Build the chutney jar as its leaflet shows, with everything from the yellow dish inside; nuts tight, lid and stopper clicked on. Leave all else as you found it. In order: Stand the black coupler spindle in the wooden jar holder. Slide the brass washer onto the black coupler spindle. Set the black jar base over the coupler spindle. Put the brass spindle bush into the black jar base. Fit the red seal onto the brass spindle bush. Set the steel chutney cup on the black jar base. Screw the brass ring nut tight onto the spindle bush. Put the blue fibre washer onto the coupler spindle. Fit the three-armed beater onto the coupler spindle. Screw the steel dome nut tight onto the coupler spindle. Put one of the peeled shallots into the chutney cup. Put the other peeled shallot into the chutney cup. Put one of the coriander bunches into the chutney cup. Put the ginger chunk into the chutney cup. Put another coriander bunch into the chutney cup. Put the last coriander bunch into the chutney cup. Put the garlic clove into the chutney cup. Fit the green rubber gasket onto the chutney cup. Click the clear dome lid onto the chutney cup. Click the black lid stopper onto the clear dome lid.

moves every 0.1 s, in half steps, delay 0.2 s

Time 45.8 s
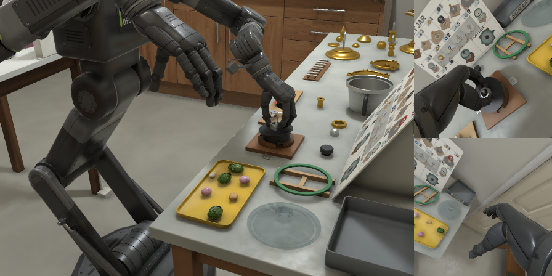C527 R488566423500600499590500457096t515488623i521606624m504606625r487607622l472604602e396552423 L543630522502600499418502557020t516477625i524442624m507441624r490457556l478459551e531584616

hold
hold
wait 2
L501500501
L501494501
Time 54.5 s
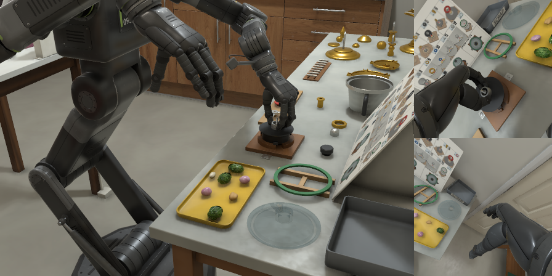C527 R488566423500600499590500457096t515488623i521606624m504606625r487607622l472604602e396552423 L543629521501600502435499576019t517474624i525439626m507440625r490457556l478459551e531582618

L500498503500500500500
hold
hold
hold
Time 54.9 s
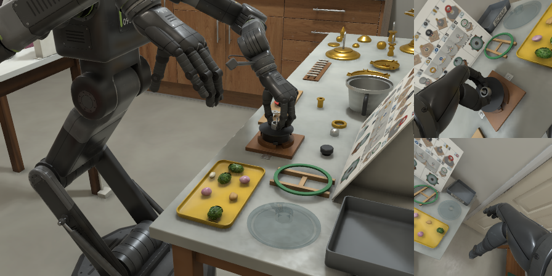C527 R488566423500600500590500457096t515488623i521606624m504606625r487607622l472604602e396552423 L543629521501600502434499575019t516474624i525440626m507440625r490457556l478459551e531582618

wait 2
L499500501501498501500
L499502501
L499504501
L500508503
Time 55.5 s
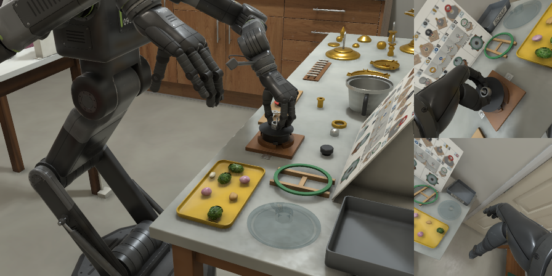C527 R488566423500600499590500457096t515488623i521606624m504606625r487607622l472604602e396552423 L543629521501600503433498574020t516474624i525440626m507440625r490457556l478459551e531583618

L500510503499498501500
L501498501500500500500
L500498503
hold
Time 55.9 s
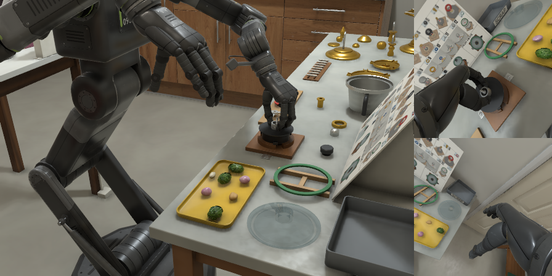C527 R488566423500600499590500457096t515488623i521606624m504606625r487607622l472604602e396552423 L543629521501600502433499574019t516474624i525440626m507440625r490457556l478459551e531583618

hold
hold
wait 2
L500500503499494501500
L500500503499490501500
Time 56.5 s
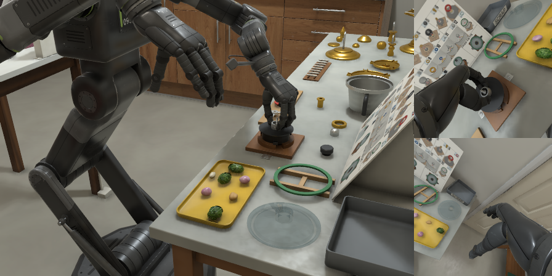C527 R488566423500600500590500457096t515488623i521606624m504606625r487607622l472604602e396552423 L543629521501600503433499574020t516474624i525440626m507440625r490457556l478459551e531583618

L500500503501484501500
L500500503501482501500
L500500503500482500500
L500500503500484500500
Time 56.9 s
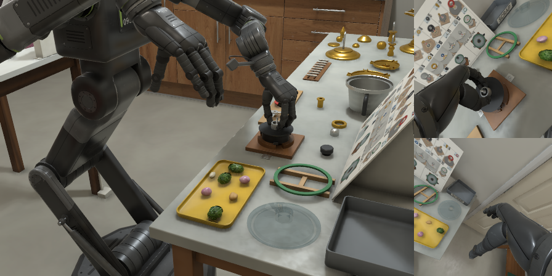C527 R488566423500600499590500457096t515488623i521606624m504606625r487607622l472604602e397552423 L543629521500600503426498568020t516474624i525440626m507440625r490457556l478459551e531584616

L500500503500486500500
L501500501500488500500
L501498501500492500500
L499498501500494500500
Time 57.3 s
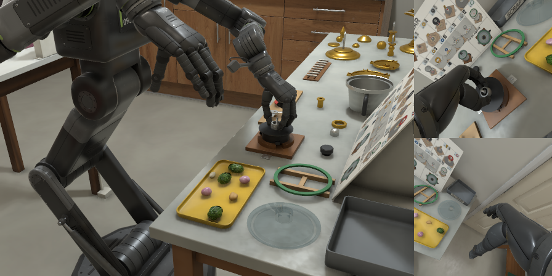C527 R488566423500600499590500457096t515488623i521606624m504606625r487607622l472604602e397552423 L543629522500600502420498560019t515474624i525440626m507440625r490457556l478459551e530586615

L499498501500496500500
L499500501500496500500
L500500503500494500500
L500500503
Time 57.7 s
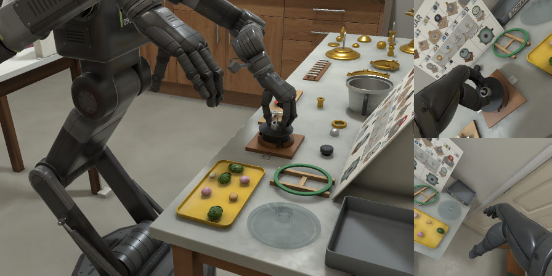C527 R488566423500600500590500457096t515488623i521606624m504606625r487607622l472604602e397552423 L543629522499600503418498557019t515474624i525440626m507440625r490457556l478459551e530586614

L500500503500496500500
L500500503500496500500
L500500503
L500500503500500500500
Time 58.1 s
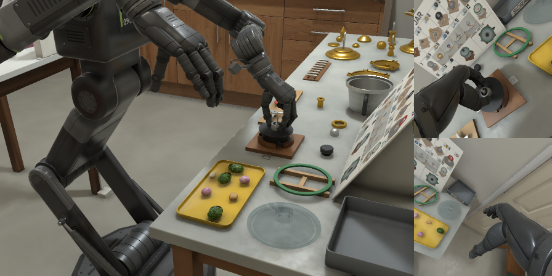C527 R488566423500600500590500457096t515488623i521606624m504606625r487607622l472604602e397552423 L543630522499600503416498554019t515474624i525440626m507440625r490457556l478459551e529587613

L500500503500502500500
L500500503500504500500
hold
hold
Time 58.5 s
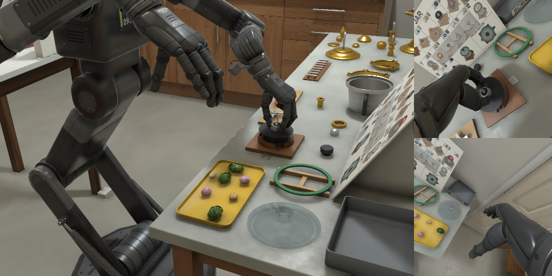C527 R488566423500600500590500457096t515488623i521606624m504606625r487607622l472604602e397552423 L543630522499600503417498555019t515474624i525440626m507440625r490457556l478459551e529587614

hold
L499500501
L499502501
L499504501
L501504501
hold
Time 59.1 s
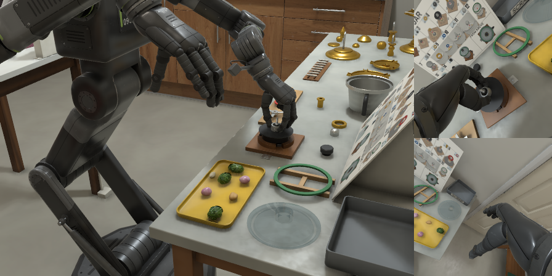C527 R488566423500600500590500457096t515488623i521606624m504606625r487607622l472604602e397552423 L543630522499600503417498555019t515474624i525440626m507440625r490457556l478459551e529587614

Lt501480494i498506498
L499498501
hold
hold
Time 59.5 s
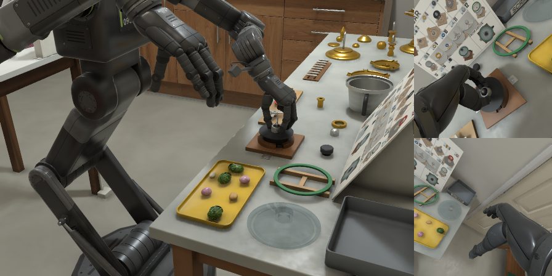C527 R488566423500600499590500457096t515488623i521606624m504606625r487607622l472604602e397552423 L543631522499600503417498556019t516474624i524440626m507440625r490457556l478459551e529587614

L500500503t500486497i499504499m499509496
Lt500496499i500501500m500503499
Lt500501500i500499500m500499500
L500496503t500501500i500499500m500498500
